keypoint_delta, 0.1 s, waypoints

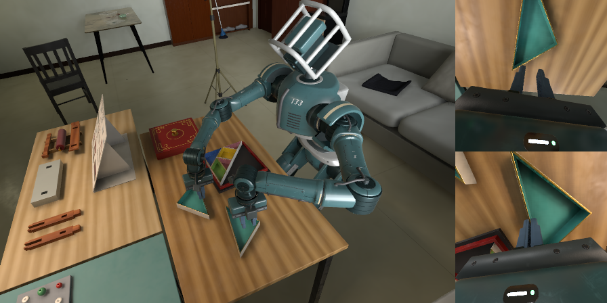R -173 829 741, 0 100 -1, -95 0 -32, 2. L 10 743 535, 0 100 1, 96 -1 27, 24. Base. Camera 858, -5 63 77, 100 8 0

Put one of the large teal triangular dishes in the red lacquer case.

R500476501497500499505500502 L500500500500499500499499501 B500500500
